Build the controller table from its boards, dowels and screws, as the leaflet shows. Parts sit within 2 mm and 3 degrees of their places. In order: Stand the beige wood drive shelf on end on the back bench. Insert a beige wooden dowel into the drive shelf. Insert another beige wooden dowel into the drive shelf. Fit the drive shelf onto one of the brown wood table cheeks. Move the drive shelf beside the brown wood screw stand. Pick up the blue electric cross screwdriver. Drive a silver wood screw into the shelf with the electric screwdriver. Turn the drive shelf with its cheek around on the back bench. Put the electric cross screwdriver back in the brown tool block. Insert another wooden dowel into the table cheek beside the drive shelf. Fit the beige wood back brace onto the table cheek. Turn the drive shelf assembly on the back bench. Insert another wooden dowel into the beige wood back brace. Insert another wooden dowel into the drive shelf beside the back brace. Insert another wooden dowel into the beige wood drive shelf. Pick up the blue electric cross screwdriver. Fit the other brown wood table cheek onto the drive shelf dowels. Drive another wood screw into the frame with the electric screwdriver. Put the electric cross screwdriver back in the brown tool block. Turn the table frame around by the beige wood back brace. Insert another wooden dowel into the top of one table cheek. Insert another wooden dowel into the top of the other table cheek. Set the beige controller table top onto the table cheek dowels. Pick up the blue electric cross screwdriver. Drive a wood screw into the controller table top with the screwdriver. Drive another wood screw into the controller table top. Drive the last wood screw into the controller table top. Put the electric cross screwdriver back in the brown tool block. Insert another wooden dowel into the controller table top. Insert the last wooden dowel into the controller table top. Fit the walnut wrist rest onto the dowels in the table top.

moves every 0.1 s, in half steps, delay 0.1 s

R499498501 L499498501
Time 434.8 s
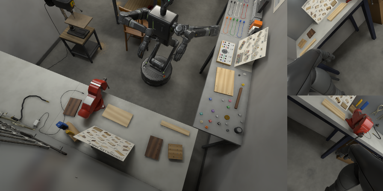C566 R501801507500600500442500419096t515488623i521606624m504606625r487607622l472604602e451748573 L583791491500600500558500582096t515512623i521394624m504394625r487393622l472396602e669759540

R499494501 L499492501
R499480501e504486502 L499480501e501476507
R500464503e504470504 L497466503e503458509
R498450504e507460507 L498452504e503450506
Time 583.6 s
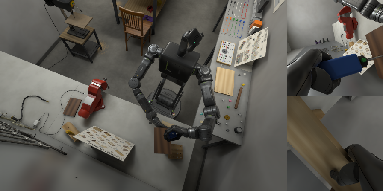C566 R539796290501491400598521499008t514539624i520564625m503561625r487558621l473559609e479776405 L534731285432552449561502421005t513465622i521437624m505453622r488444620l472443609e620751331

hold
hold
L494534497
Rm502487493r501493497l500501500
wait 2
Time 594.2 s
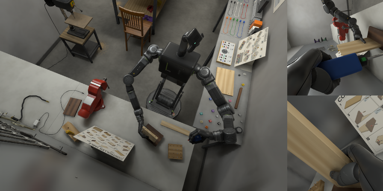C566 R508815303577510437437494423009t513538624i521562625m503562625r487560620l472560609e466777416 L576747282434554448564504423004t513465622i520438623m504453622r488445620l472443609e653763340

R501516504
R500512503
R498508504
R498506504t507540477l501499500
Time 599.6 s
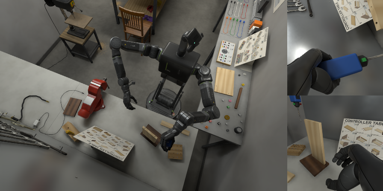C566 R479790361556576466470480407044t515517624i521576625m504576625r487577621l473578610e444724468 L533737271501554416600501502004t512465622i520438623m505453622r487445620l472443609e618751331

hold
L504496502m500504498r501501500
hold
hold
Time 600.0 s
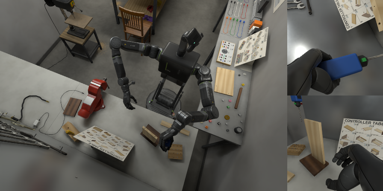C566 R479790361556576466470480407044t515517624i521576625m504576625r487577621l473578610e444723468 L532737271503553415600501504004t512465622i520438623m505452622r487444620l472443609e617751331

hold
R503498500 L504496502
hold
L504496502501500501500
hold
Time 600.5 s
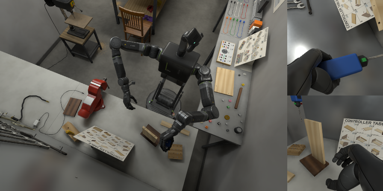C566 R479790361556576466470480407044t515517624i521576625m504576625r487577621l473578610e444723467 L533737270503553415600501504004t512465622i520438623m504452622r488444620l472443609e617751331

Lt501467484m500505497
hold
R504498502
R506496500
R507492499500502494500
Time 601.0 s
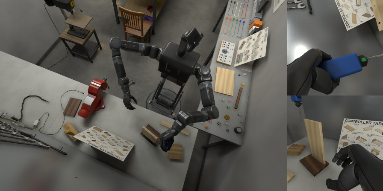C566 R480790361556576466470480407044t515517624i521576625m504576625r487577621l473578610e444724467 L533737270503554416600501504004t512465622i520438623m504453621r488444620l472443609e617751331

R510486496499504487500
R513480493499504482500
R516474491499506476500
R519466488498508472500
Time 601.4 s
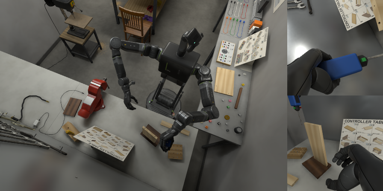C566 R481788360561571465467482407044t515517624i521576625m504576625r487577621l473578610e444724467 L533737270503554416600501504004t512465622i520438623m504453621r488444620l472443609e617751331

R522462485498510466500
R520456484498512460500e499504493
R519450479498512455500e499502493
R518442478497512453500e499504493
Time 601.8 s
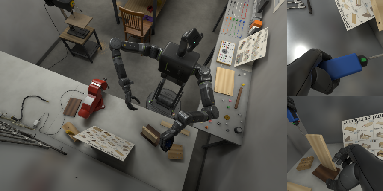C566 R486780356574554459457491410044t515517624i521576625m504576625r487577621l473578610e443725467 L533737270503554416600501504004t512465622i520438623m504453621r488444620l472443609e617751331

R515438478497514448500e499508493
R511430476497516442500e497508494
R505426476497516436500e497510494
R496422476496516435500
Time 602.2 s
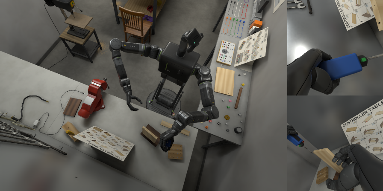C566 R489766351584523451448508415044t515517624i521576625m504576625r487577621l473578610e443726465 L533737270503554416600501504004t512465622i520438623m504453621r488444620l472443609e617751331

R489422477496518429500
R481420477496518426500
R471422478496518424500
R461428482496518424500e497514491
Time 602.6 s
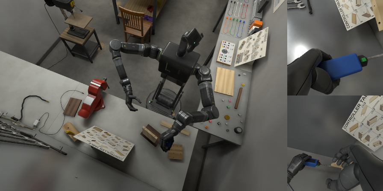C566 R486748345578480440448533421044t515517624i521576625m504576625r487577621l473578610e443728464 L533737270503554416600501504004t512465622i520438623m504453621r488444620l472443609e617751331

R452434485498520419500e496518496
R442442486498520416500e496518496
R437452488498520416500e497514494 L503496503
R432462493499520415500e497514494
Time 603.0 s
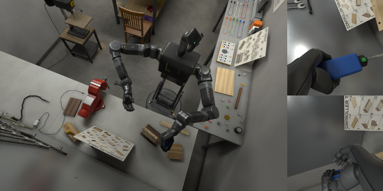C566 R475733340546442432465558427044t515517624i521576625m504576625r487577621l473578610e442731463 L533737270503554416600501504004t512465622i520438623m504453621r488444620l472443609e617751331

R432476495499520415500e497514494
R434488500499522415500e497514494
R436502503502520415500e499514493 Lt502467484r500502499
R442514506504520414500e499514493
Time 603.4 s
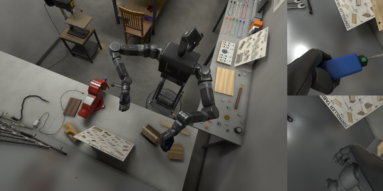C566 R458727338494429429495571430044t515517624i521576625m504576625r487577621l473578610e442734462 L533737270503554416600501504004t512465622i520438623m504453621r488444620l472443609e617751331

R449524507505520415500e499512493
R460534510505518418500e499514493
R470540512505518421500e499514493
R478546515509516422500e499514496
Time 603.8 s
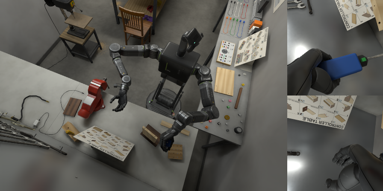C566 R445733339446451431529566430044t515517624i521576625m504576625r487577621l473578610e441737462 L533737270503554416600501504004t512465622i520438623m504453621r488445619l472443609e617751331

R490548518510516427500e499510499 Lm501504499r500501500
R498548521510516427500e499512499
R504546521510516430500e499512499
R505540526510516432500e498510504
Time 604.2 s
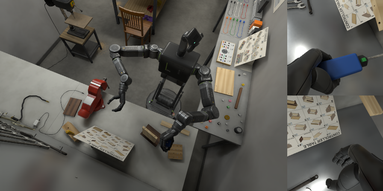C566 R441746343422493438552548430044t515517624i521576625m504576625r487577621l473578610e441740462 L533737270503554416600501504004t512465622i520438623m504453622r487444620l472443609e617751331

R505536528510518435500e498510504
R505530531510518438500
R505524534510518441500
R503518535510520447500
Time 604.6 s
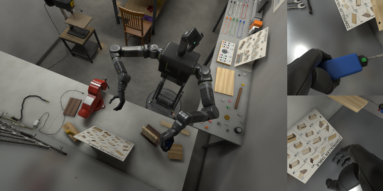C566 R441755349422535449561527425044t515517624i521576625m504576625r487577621l473578610e440742463 L533737270503554416600501504004t512465622i520438623m504452622r487444620l472443609e617751331

R505512534508520451500
R505508531508518456500e498510510
R505504528507516461500
R505502526507514466500
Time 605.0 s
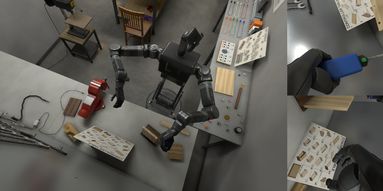C566 R442760356434565462557510419044t515517624i521576625m504576625r487577621l473578610e440742466 L533737270503554416600501504004t512465622i520438623m504452622r487444620l472443609e617751331

R505498523505512473500
R507498519503508477500
R505496514503506483500
R504496510502504490500
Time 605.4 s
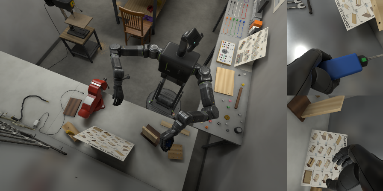C566 R444761361447579470551502414044t515517624i521576625m504576625r487577621l473578610e440743468 L533737270503554416600501504004t512465622i520438623m504452622r487444620l472443609e617751331

hold
hold
R501498501500500500500 L501496501500498500500
L490492501500492500500
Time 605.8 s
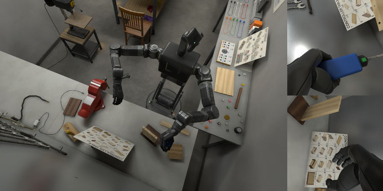C566 R444761362450582471550500413044t515517624i521576625m504576625r487577621l473578610e440743468 L533737270503554416600501504004t512465622i520438623m504452622r487444620l472443609e617751331

L477488499500486500500
L465484498500478500500
L456484497500472500500
L456486500500468500500
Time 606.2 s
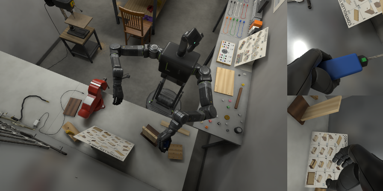C566 R444761362450582471550500413044t515517624i521576625m504576625r487577621l473578610e440743468 L529735269511554416599501514004t512465622i520438623m504452622r487444620l472443609e610748331

L463490502499468499500
L474494502497472500500
L483494502497480503500
L493496501499488501500
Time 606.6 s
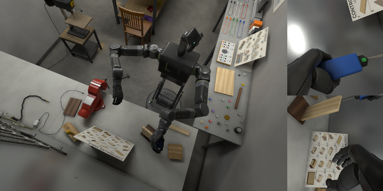C566 R443761362450582471550500413044t515517624i521576625m504576625r487577621l473578610e440743468 L521734269529553420594501535004t512465622i520438623m504452622r487444620l472443609e596743334

hold
hold
Lt503467484r500501500
R504498502
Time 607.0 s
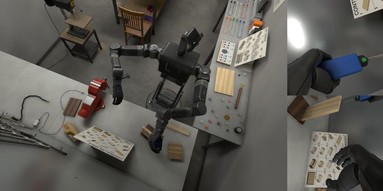C566 R444761362450582471550500413044t515517624i521576625m504576625r487577621l473578610e440743468 L520734269533552422592501540004t512465622i520438623m504452622r487444620l472443609e593742335

B502499498
B508495490
B517489479
B525482468
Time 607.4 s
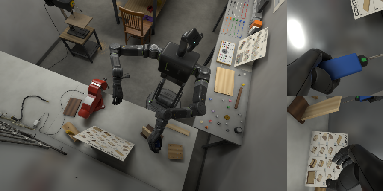C566 R442761363449582472549500413044t515517624i521576625m504576625r487577621l473578610e439743469 L518733269532552421592502539004t513465622i521438623m504452622r487444620l472443609e590742334

B533476459
B540471451
B546467443
B549464438
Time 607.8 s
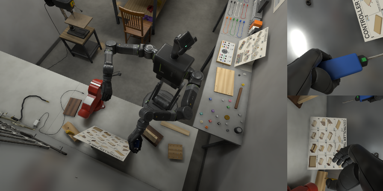C566 R418761372447582478538500407044t515517624i521576625m504576625r487577621l473578610e428743478 L482734270522553418596502527004t513465622i521438623m504452622r487444620l472443609e561742327

B551462435
B553460432
B553460432
L504494507 B552461434
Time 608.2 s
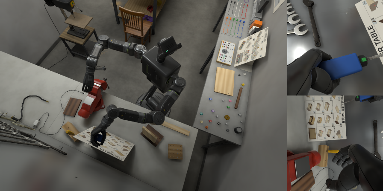C566 R381761393444582489519500402044t515517624i521576625m504576625r487577621l473578610e411743496 L423734281506553415600501508004t513465622i521438623m504452622r487444620l472443609e513742321

B550463437
Lm501506497 B546467442
B540471449
Lm500504498 B534476457
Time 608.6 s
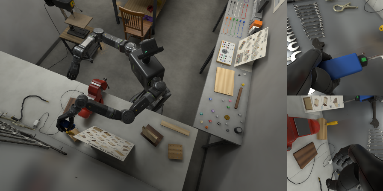C566 R349762422443582500500500400044t515517624i521576625m504576625r487577621l473578610e399743516 L368734303490552415599501489004t513465622i521438623m505452622r487444620l472443609e465742324

Lm499502499 B527481467
B518488477
Lm500505498 B509494488
hold
